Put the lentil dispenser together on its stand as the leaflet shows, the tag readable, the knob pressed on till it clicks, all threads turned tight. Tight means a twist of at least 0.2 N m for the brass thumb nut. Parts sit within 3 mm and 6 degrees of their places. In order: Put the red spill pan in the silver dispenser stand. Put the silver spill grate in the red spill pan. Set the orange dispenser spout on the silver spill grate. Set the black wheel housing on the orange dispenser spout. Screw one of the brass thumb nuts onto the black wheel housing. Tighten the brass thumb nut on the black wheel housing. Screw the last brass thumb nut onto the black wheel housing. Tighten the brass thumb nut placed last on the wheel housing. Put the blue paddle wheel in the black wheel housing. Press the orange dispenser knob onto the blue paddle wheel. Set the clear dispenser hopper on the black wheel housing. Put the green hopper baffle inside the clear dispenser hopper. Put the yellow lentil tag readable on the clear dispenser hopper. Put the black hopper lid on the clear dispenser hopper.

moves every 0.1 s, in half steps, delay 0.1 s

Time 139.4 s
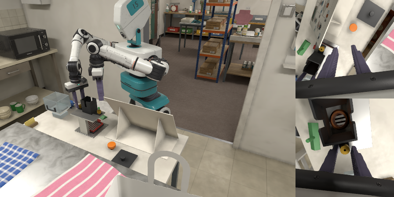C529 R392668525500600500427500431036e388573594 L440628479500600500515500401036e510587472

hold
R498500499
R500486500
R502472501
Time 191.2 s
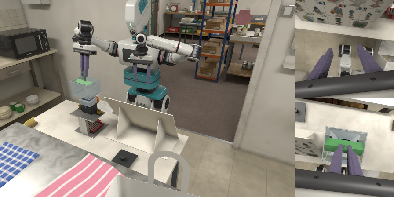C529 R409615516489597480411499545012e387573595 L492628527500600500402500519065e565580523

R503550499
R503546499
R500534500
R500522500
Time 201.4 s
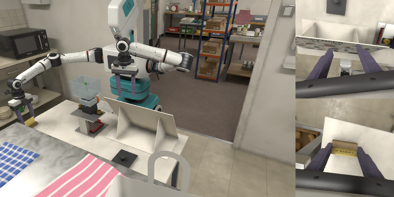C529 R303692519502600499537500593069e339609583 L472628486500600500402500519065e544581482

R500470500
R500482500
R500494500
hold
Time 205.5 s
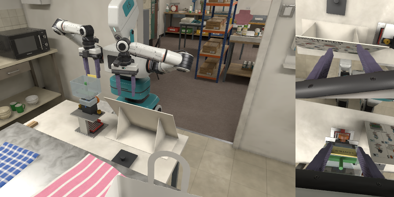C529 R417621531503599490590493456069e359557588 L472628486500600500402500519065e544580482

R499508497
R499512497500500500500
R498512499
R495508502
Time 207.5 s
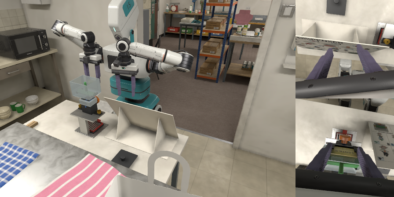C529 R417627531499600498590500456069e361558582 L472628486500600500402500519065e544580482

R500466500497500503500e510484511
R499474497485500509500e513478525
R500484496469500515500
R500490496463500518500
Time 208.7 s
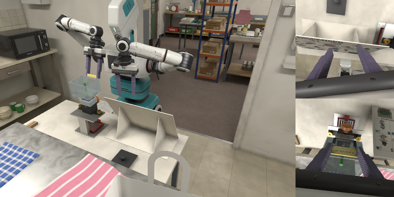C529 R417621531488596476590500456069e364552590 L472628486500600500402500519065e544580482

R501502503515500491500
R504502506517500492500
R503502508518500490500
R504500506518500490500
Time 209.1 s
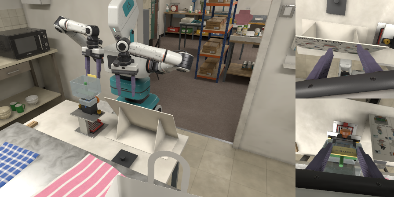C529 R417621532494599488590500456069e363554587 L472628486500600500402500519065e544580482

R504500506517500492500
R502500505511500496500
hold
R500500500
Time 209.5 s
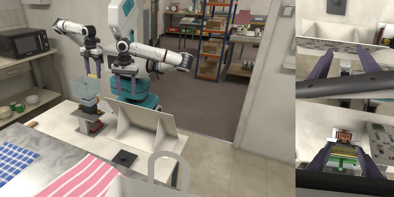C529 R418621533498600496590500456069e362555584 L472628486500600500402500519065e544580482

hold
hold
R499500497498500505500
R496500494494500513500
R495500491493500516500
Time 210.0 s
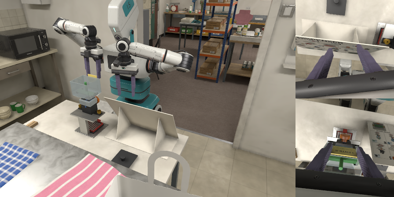C529 R417621532494600494590503456069e364554584 L472628486500600500402500519065e544580482

R495500491492500514500
R497504497
R498508499498500504500e505494502
R498510499e504496500
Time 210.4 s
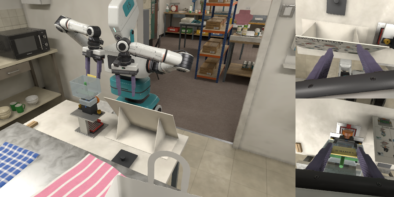C529 R417622531487599491589508456069e367552584 L472628486500600500402500519065e544581482

R502510496e501498498
R504508495
R506504496
R503502497498500495500
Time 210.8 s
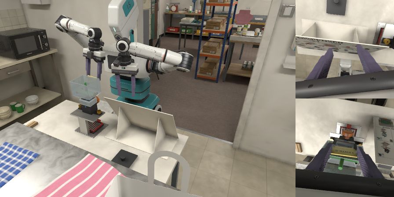C529 R418624531486599491589508455069e368551582 L472628486500600500402500519065e544580482

R500504500495500491500
R496510500497500488500
R493514501500500489500
R496518500503500493500
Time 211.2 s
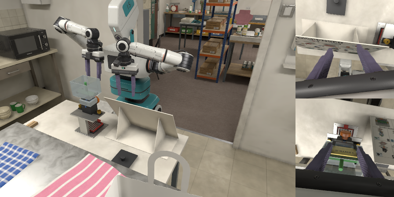C529 R417625531494599489590500455069e362555585 L472628486500600500402500519065e544580482

R498520499504500495500
R498520499505500498500
R498520499
R501512498503500499500
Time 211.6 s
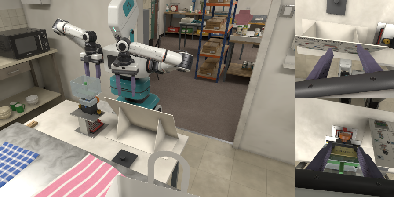C529 R417630531497600493590500456069e361557583 L472628486500600500402500519065e544580482

hold
hold
R498502499498500499521
hold
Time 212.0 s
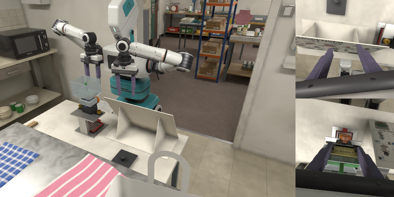C529 R417630531497600494590500455069e361557583 L472628486500600500402500519065e544580482

R499502497500500500500
hold
R500500500
hold
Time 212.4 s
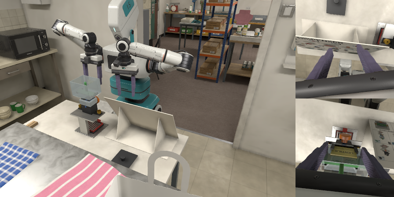C529 R417630531497600494589500455090e361557582 L472628486500600500402500519065e544580482

R501496503
R506480511
R511462520
R513454525
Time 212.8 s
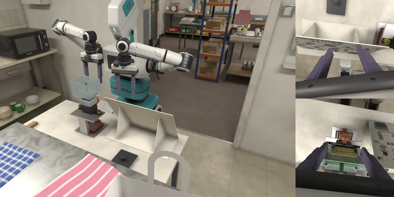C529 R418626533497600493590500455090e361556585 L472628486500600500402500519065e544580482

R512458523
R507476514
hold
R500500500
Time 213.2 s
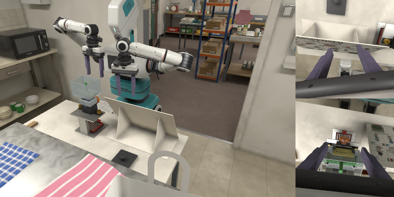C529 R419620536497600493590500455090e362554587 L472628486500600500402500519065e544580482

hold
R497498501 L499502497500500500486
R486490507e494500519 L495508482501506498500
R467482516 L491518463502512496500
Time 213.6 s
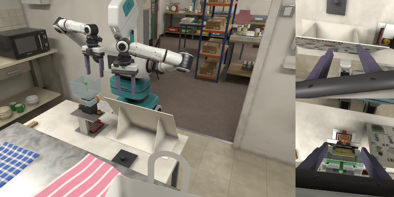C529 R418619537497600493590500456090e362554589 L471629485500600500402500521064e544581482

R440474530503500499500 L484540442505526494500
R417470543505500498500 L482562424509540491500
R402472557508500497500 L485582416511552490500
R399476564508500497500e455554576 L492594420514560489500
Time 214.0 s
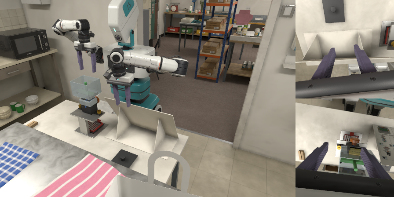C529 R401613546499600497590499455090e352563602 L468641469508600506412504548051e536588477

R403478564507500499500e465552572 L495602423516562490500
R413480557e475550561 L496606426515558491500
R433484542504500502500 L495610428513546495500
R457486527 L496610430510532498500
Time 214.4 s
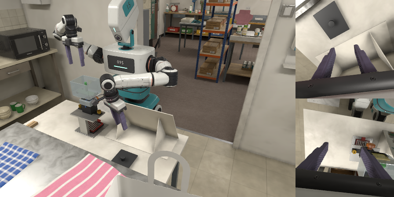C529 R383609558501600499590499456090e346574616 L467664453519597513439501579051e523600474

R481492513 L496606432503516499500
R494498504 L492598439
L494574455
L495548472
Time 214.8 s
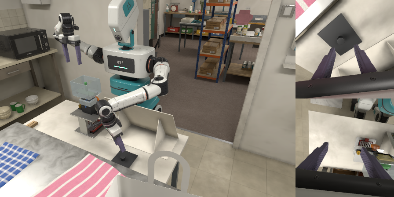C529 R381608560500600500590500456090e345575617 L466685441521597514445499583051e513611473

L497524488497500501500
hold
hold
hold
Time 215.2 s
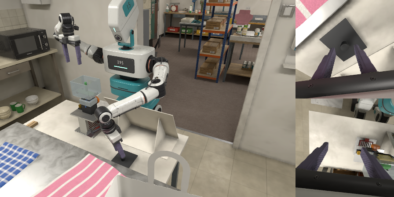C529 R381608560500600500590500456090e345575617 L465688439520597513445500584051e512612474

hold
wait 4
L504516502
L509532504
L510542507
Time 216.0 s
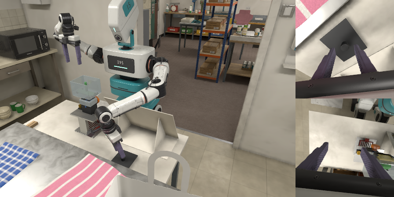C529 R381608560500600500590500456090e345575617 L466690440520597513445500583051e513614474

L510542507
L508538506
L505528502
L504514502
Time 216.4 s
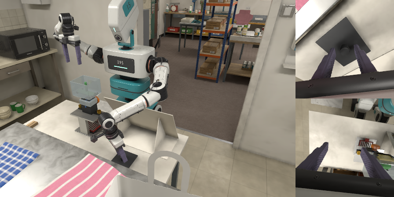C529 R381608560500600500590500456090e345575617 L468699441520597513445500583051e514617474

hold
hold
L498500499500500500460
L498500499500500500460
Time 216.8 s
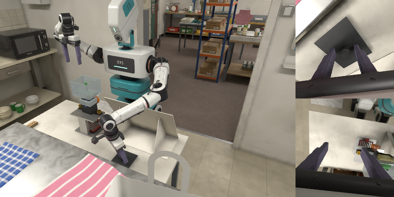C529 R381608560500600500590500456090e345575617 L468700441520597513445500583051e515618474

L500500500500500500460
L500500500500500500460
L500500500500500500473
hold
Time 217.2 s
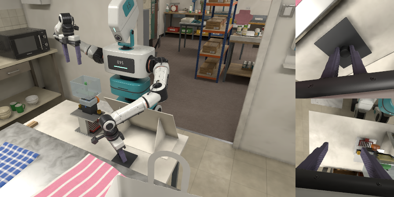C529 R381608560500600500590500456090e345575617 L468700441520597513445500583026e515618474

L500496500
L500484500
L500470500
L500466500
L500468500
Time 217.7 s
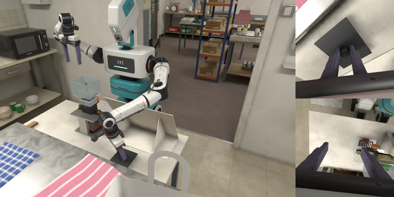C529 R381608560500600500590500456090e345575617 L468695441520597513445500584026e516615473

L500480500
hold
hold
hold
hold
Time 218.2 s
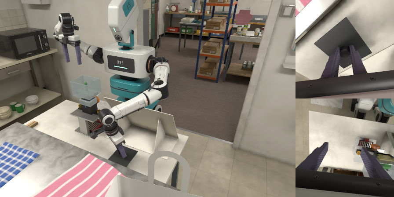C529 R381608560500600500590500456090e345575617 L468692441520597513445500583026e516614473

L497482503500498500500
L491458509500494500500e501472498
L482430516500486500500
L473408525500478500500
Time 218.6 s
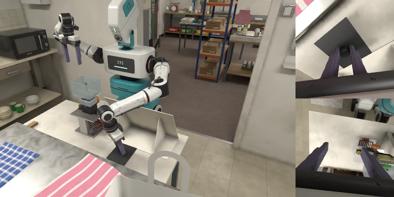C529 R381608560500600500590500456090e345575617 L466684443519597514440500580026e516609473

L465394533502472501500
L464388536503466499500
L463386538503460499500
L462388540501456498500e483436512
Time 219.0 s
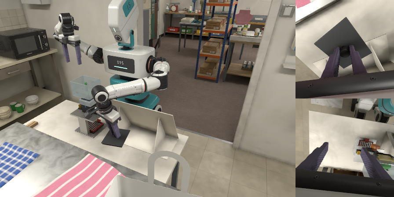C529 R381608560500600500590500456090e345575617 L458659451515597519422500562026e514598474

L460388544500454500500e484426515
L459390547500452500500e482422520
L456394553502450501500
L454398558502450501500
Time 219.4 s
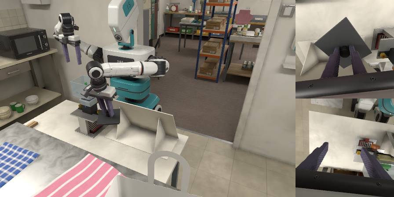C529 R381608560500600500590500455090e345575617 L449635461507597523405500530026e511583479

L452402562500450500500
L450406567501450498500
L446412575503450499500
L442422579502452501500
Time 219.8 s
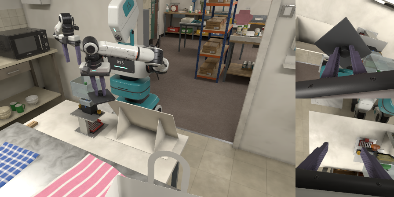C529 R381608560500600500590500456090e345575617 L438614476498597524400500492026e507572484

L435438585502454501500
L431456589500458500500
L428482595500462500500
L428504597502464501500e473472531
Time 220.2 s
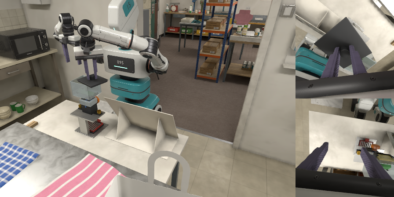C529 R381608560500600500590500456090e345575617 L423605496490597522408500461026e500564492

L433516590502470501500e471478531
L441520581501476503500
L458520560501486503500
L473516536
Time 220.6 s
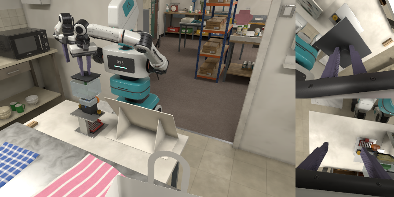C529 R381608560500600500590500456090e345575617 L411609514486597520416499445026e494560498

L486510516502498501500
hold
L501500498500500500500
hold
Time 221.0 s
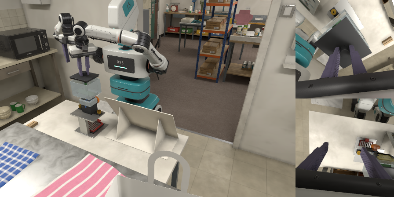C529 R381608560500600500590500456090e345575617 L409610516486597521417500445026e492560498

L500500500498500499500
L498504499490500498500
L498510499485500495500
L498512499488500497500
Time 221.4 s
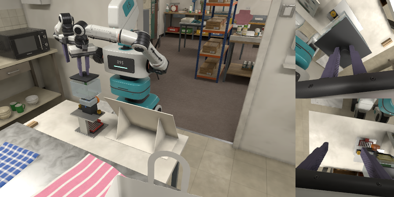C529 R381608560500600500590500456090e345575617 L409611516487598515417498445026e491559500

L500510500
L498506504
L496504509
L496504509504500500500
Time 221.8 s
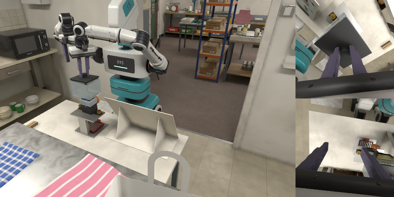C529 R381608560500600500590500456090e345575617 L409613517488598513417497445026e491559501

L498506504508500501500
L501508498509500504500
L502510496509500504500
L502508496
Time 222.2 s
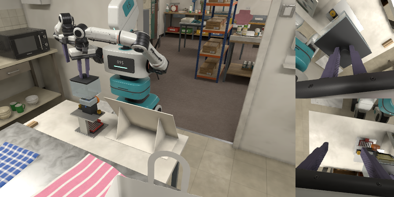C529 R381608560500600500590500456090e345575617 L409615517486597519417499444026e492561498

L500506496
hold
L501502498
hold
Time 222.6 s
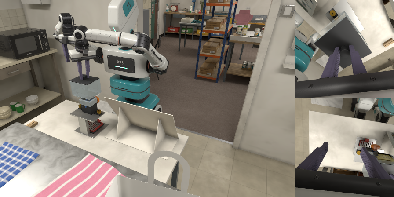C529 R381608560500600500590500456090e345575617 L409616516486597519417499445026e492561497

hold
L500500500500500500519
hold
hold
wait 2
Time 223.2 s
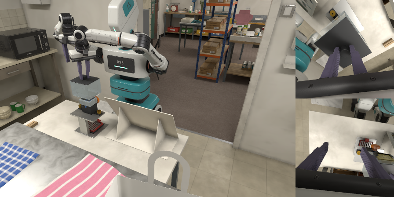C529 R381608560500600500590500456090e345575617 L409616516486597519417499444045e492562497

hold
L500498500
L502482496
L505466494
L510450493
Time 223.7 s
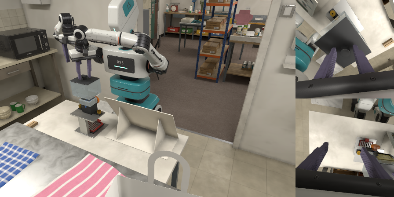C529 R381608560500600500590500456090e345575617 L409613515486597519417499444045e493561498

L514444498500500500540
L530454511500500500540
L546470525500500500540
L559476535500500500540
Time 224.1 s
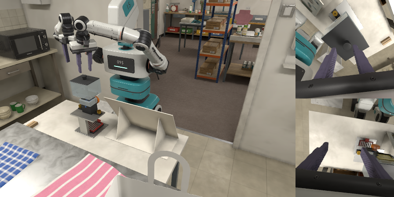C529 R381608560500600500590500456090e345575617 L414603517485597519417498444062e498556499

L561480541500500500540
L550486536501500498540
L536490523501502498539
L517494510
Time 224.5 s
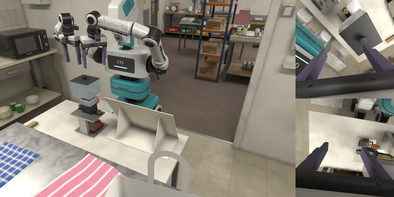C529 R381608560500600500590500456090e345575617 L426599524485597519417498444121e508553499

L505498504501500498500
hold
hold
hold
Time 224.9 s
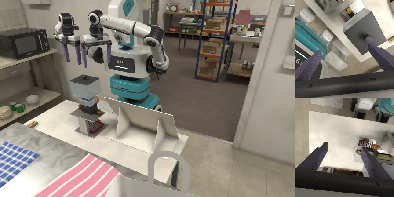C529 R381608560500600500590500456090e345575617 L427598525486597519417499445128e508553499

hold
hold
hold
hold
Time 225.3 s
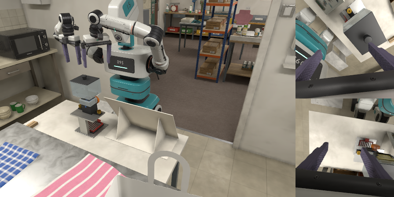C529 R381608560500600500590500456090e345575617 L427598525486597519417499445128e508553499

hold
hold
hold
hold
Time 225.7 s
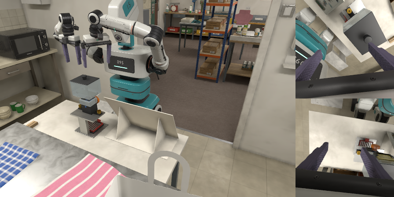C529 R381608560500600500590500456090e345575617 L427598525486597519417499445128e508553499

done
